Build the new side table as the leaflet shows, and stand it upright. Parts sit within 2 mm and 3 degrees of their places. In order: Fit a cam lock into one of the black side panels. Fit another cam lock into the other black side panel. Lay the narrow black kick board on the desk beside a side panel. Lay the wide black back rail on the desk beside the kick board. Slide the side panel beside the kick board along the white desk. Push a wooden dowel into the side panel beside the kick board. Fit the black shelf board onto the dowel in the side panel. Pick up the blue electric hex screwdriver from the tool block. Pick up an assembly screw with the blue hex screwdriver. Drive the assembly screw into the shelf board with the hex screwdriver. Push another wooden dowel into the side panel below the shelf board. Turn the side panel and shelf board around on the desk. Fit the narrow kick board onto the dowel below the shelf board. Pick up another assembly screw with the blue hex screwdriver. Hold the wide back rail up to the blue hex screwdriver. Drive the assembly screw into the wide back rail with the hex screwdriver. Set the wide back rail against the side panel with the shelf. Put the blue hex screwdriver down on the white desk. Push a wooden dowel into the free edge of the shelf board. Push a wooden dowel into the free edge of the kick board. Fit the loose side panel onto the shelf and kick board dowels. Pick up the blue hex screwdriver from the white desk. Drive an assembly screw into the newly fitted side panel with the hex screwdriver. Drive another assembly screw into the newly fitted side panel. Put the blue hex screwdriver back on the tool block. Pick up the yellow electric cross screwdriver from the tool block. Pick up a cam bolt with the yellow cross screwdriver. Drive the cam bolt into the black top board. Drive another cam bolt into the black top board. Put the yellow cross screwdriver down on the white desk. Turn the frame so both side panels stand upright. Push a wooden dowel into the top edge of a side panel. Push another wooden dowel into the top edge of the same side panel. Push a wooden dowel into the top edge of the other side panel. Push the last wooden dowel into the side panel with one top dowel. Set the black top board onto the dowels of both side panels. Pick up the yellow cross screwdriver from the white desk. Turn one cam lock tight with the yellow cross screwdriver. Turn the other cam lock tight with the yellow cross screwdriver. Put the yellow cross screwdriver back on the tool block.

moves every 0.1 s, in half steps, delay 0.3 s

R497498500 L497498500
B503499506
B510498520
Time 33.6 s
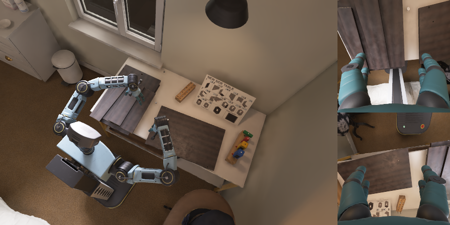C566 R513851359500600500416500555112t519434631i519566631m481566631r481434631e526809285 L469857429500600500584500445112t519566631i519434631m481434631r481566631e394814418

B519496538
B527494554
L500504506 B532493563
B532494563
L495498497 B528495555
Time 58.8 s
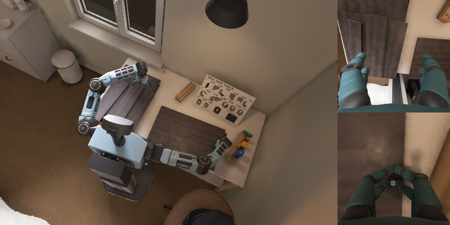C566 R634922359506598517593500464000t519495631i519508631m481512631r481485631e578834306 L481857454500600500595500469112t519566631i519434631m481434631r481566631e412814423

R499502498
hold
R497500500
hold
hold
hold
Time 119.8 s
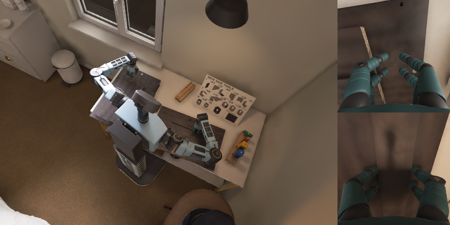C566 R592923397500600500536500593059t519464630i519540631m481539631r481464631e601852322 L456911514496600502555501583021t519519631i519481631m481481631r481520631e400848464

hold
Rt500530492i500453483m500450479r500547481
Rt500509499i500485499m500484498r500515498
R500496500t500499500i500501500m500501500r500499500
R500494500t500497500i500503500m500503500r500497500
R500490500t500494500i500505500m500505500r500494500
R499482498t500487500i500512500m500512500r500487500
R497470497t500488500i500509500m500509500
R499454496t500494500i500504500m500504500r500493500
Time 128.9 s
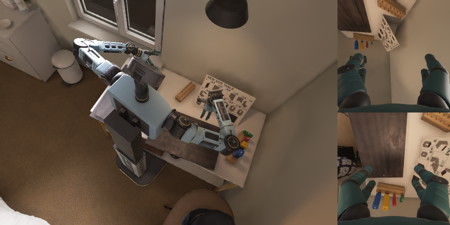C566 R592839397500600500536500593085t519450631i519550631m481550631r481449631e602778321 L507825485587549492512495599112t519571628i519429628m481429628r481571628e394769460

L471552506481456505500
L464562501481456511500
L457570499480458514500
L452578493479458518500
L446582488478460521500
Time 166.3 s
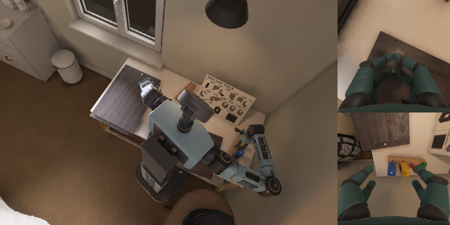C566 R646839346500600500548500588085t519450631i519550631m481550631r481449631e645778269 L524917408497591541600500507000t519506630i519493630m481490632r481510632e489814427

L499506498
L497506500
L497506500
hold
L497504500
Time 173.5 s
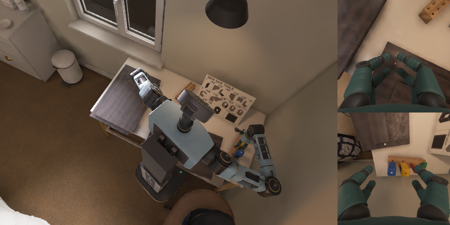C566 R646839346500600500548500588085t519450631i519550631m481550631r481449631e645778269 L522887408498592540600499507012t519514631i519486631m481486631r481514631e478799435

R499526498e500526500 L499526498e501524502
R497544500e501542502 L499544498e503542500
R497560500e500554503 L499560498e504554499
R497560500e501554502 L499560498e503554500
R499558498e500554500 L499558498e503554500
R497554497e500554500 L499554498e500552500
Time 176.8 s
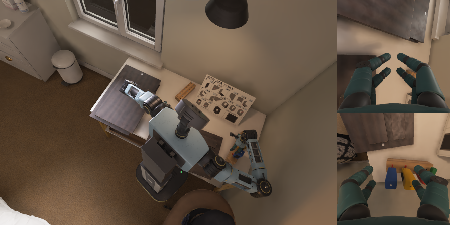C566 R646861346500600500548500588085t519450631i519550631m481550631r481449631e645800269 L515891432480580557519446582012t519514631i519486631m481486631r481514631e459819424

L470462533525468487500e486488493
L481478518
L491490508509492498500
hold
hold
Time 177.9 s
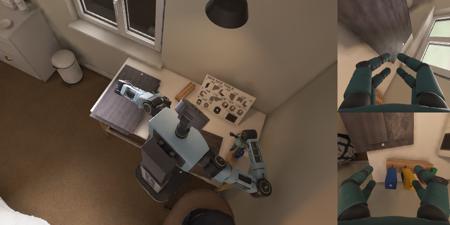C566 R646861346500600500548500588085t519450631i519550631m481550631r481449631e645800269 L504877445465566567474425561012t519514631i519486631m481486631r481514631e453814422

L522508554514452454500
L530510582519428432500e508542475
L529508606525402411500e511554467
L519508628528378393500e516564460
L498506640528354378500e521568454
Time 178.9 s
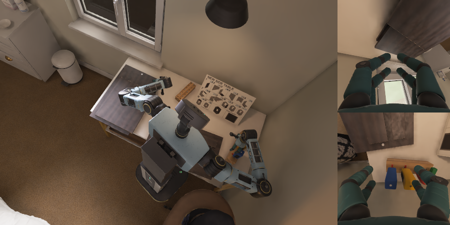C566 R646861346500600500548500588085t519450631i519550631m481550631r481449631e645800269 L508881478473585546407489465012t519514631i519486631m481486631r481514631e457829413

L358560533501312377500e541554434
L363568505497330390500e540546438
L381568485494354409500e536538446
L406562475493382430500e531528456
L433546476496418451500e523518468
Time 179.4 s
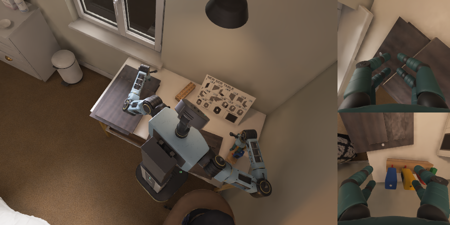C566 R646861346500600500548500588085t519450631i519550631m481550631r481449631e645800269 L484889494508593535533531411012t519514631i519486631m481486631r481514631e465842401

L462528482498452473500e515510480
L481512490
hold
hold
hold
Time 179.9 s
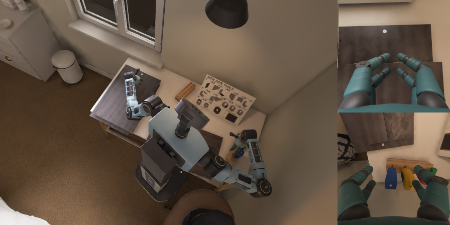C566 R646861346500600500548500588085t519450631i519550631m481550631r481449631e645800269 L469900491521588542589500454012t519514631i519486631m481486631r481514631e471847393

hold
hold
L500500497
hold
hold
L500498497
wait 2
L500500500t500501500i500499500m500499500r500501500
L502510506t500513500i500487500m500487500r500513500
L506522513t500525500i500475500m500475500r500525500
L508532516t500533500i500466500m500466500r500534500
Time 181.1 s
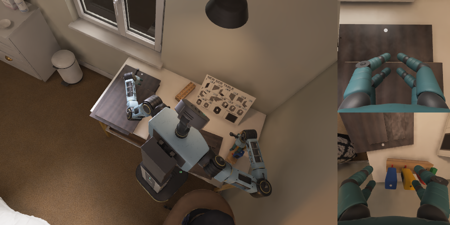C566 R646861346500600500548500588085t519450631i519550631m481550631r481449631e645800269 L469900490521588542590500456012t519514631i519486631m481486631r481514631e471848392

L510534518t500536499i500462499m500462499r500538499
L505524512t500525499i500472499r500528499
L502512506500498500500m500484499r500516499
L500502500
hold
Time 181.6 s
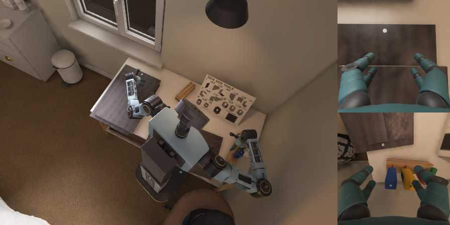C566 R646861346500600500548500588085t519450631i519550631m481550631r481449631e645800269 L470905493521588542590500456092t519555632i519448632m481447632r481553632e473848395

hold
hold
L504512507
L507526515
L508534519
L508532516
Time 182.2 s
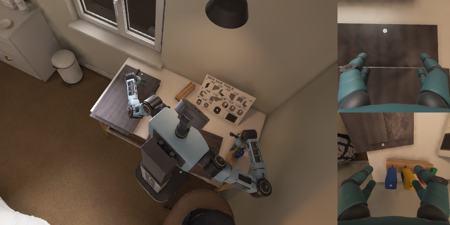C566 R646861346500600500548500588085t519450631i519550631m481550631r481449631e645800269 L470906494521588542590500456110t519563631i519437631m481437631r481563631e473848396

L503526510
L503522503
L499520498
L500518497
L499512498
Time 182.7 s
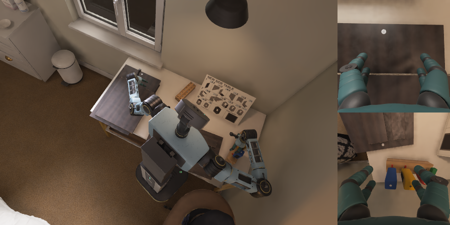C566 R646861346500600500548500588085t519450631i519550631m481550631r481449631e645800269 L472912497521588542590500456110t519563631i519437631m481437631r481563631e475847400

hold
hold
hold
hold
L500502497
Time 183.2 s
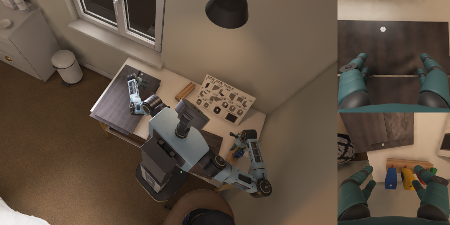C566 R646861346500600500548500588085t519450631i519550631m481550631r481449631e645800269 L472915497521588542590500456110t519563631i519437631m481437631r481563631e476847401

L500506497500498500500
L502510499
L499510498
L499510498
hold
L499498498
hold
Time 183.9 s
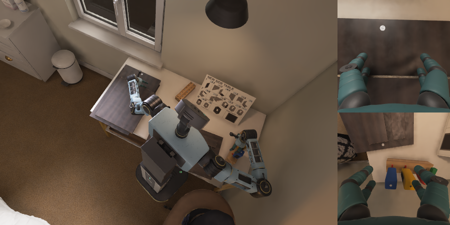C566 R646861346500600500548500588085t519450631i519550631m481550631r481449631e645800269 L472917497520588542590500457110t519563631i519437631m481437631r481563631e476847402

hold
hold
hold
hold
L498500494
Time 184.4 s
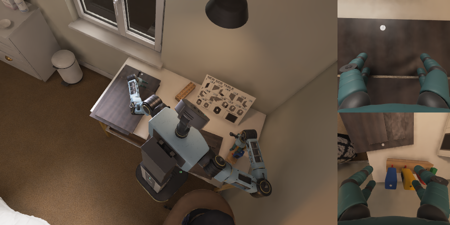C566 R646861346500600500548500588085t519450631i519550631m481550631r481449631e645800269 L472917497520588542590500457110t519563631i519437631m481437631r481563631e476847402

L489500478
L480500457
L470500439
L463500424
L459500417
L462496420
L474478444
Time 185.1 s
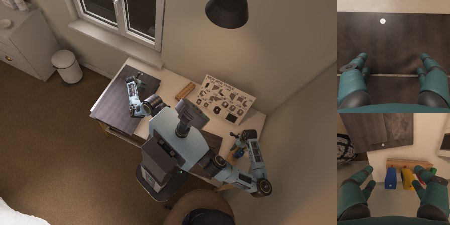C566 R646861346500600500548500588085t519450631i519550631m481550631r481449631e645800269 L469917491520588542590500457110t519563631i519437631m481437631r481563631e475848397

L488458473
L498458494
hold
hold
hold
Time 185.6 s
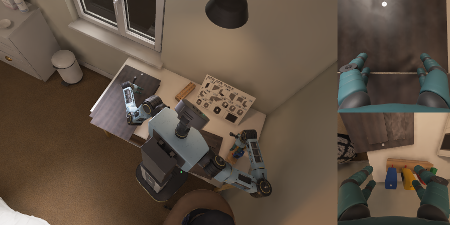C566 R646861346500600500548500588085t519450631i519550631m481550631r481449631e645800269 L463913479520588542590500457110t519563631i519437631m481437631r481563631e472849384

hold
L499478498
L499456498
L499430498
L500418497
L500420497
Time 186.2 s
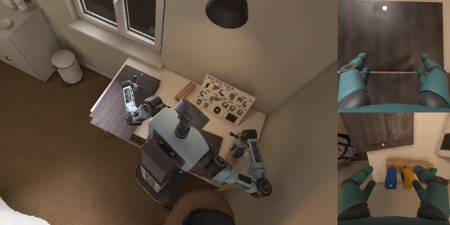C566 R646861346500600500548500588085t519450631i519550631m481550631r481449631e645800269 L464911480520588542590500457110t519563631i519437631m481437631r481563631e471849384

L500434497
L499458498
L500478500
hold
hold
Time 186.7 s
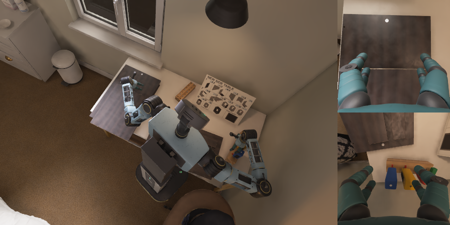C566 R646861346500600500548500588085t519450631i519550631m481550631r481449631e645800269 L464896480520588542590500457110t519563631i519437631m481437631r481563631e469847381

hold
hold
B500500502
B499501507
B498503514
B497504523
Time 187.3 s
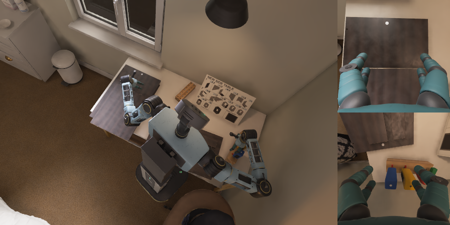C566 R646861346500600500548500588085t519450631i519550631m481550631r481449631e645800269 L464893480520588542590500457110t519563631i519437631m481437631r481563631e468847382

B496505531
B495506539
B495508546
B494509553
B493510559
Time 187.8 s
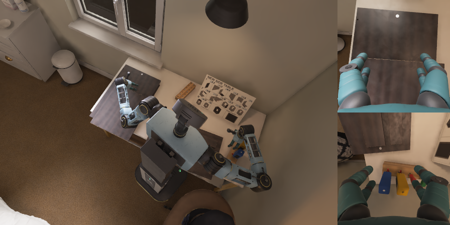C566 R642861355500600500541500591085t519450631i519550631m481550631r481449631e647800277 L450893475517588544593500464110t519563631i519437631m481437631r481563631e463847378

B491511565
L497500497 B491512571
B490512576
B490512580
B489513583
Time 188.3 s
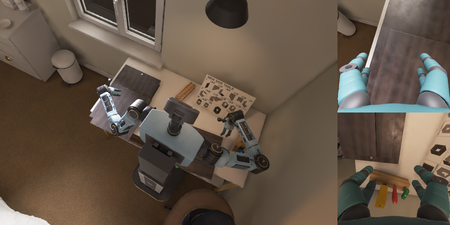C566 R628861378500600500522500598085t519450631i519550631m481550631r481449631e648800301 L416893456508588546599500484110t519563631i519437631m481437631r481563631e449847365

B489514585
B489514587
B489514589
B489515589
B489515588
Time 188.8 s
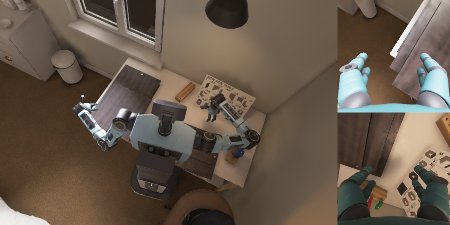C566 R600861404500600500493500600085t519450631i519550631m481550631r481449631e642800336 L375893418494588546599500513110t519563631i519437631m481437631r481563631e432847341

B489514587
B488513586
B489513583
B490513579
B491513575
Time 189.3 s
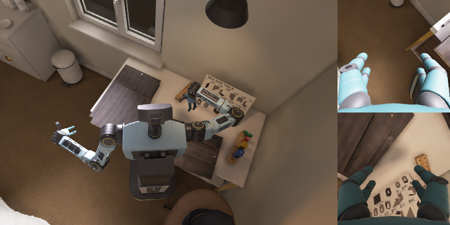C566 R563861423500600500462500593085t519450631i519550631m481550631r481449631e624800371 L344893366480588542590500543110t519563631i519437631m481437631r481563631e423847311

B491512571
B492511565
B492509559
B493509553
B494508546
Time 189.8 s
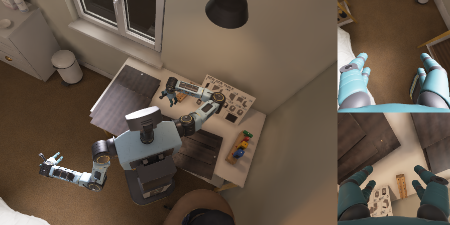C566 R527861429500600500439500579085t519450631i519550631m481550631r481449631e600800396 L332893315470588535575500566110t519563631i519437631m481437631r481563631e423847282

B496506538
B496505531
B497504523
B498503515
hold
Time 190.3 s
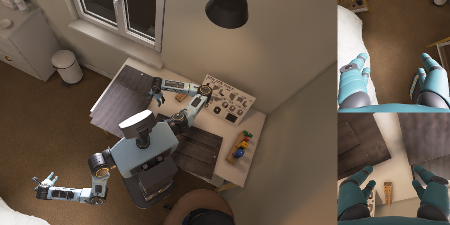C566 R505861428500600500426500567085t519450631i519550631m481550631r481449631e581800408 L332893283464588530563500577110t519563631i519437631m481437631r481563631e428847265

hold
hold
R503504500 L503502500 B500500500
R502516499e500516500 L502514499e500516500
R500530497e500532500 L500532497e500532500
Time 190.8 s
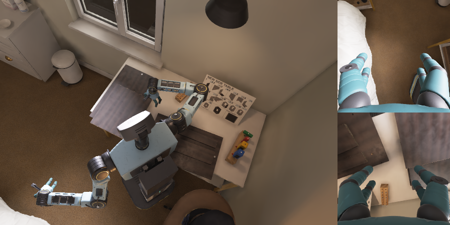C566 R501861427500600500424500565085t519450631i519550631m481550631r481449631e575800411 L332893276463588528560500580110t519563631i519437631m481437631r481563631e429847260

R500542497e500546500 L500544497e500546500
R502542499e500546500 L502542499e500546500
R502530499e500532500 L502530499e500532500
L502514499
hold
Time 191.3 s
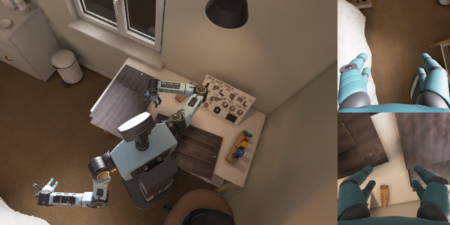C566 R501866427500600500424500565085t519450631i519550631m481550631r481449631e575804411 L332899275463588528560500580110t519563631i519437631m481437631r481563631e429851260

hold
L504506505493504498500t500497500i500502500m500502500r500498500
L505510512486510496500t500488500i500512500m500511500r500488500
L508518522478518495500t500488500i500512500m500511500
L509522526469522494500t500488500i500511500m500511500r500489500
L510524528466526494500t500488500i500511500m500510500r500490500
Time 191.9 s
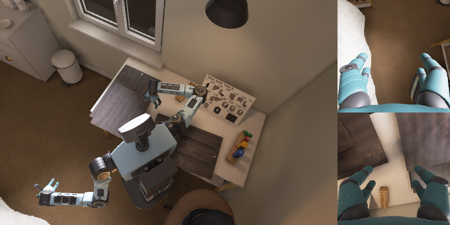C566 R501869427500600500424500565085t519450631i519550631m481550631r481449631e575808411 L332901276463589528561500579108t519562631i519437631m481437631r481563631e429855260

L510522528462528495500t500488500i500511500m500511500r500489500
L509520526462530495500t500488500i500511500m500510500r500490500
L509516526462530495500t500489500i500511500m500510500r500490500
L508512525462530498500t500495500i500511500m500511500r500489500
L506508523463530500500t500496500i500505500m500510500r500491500
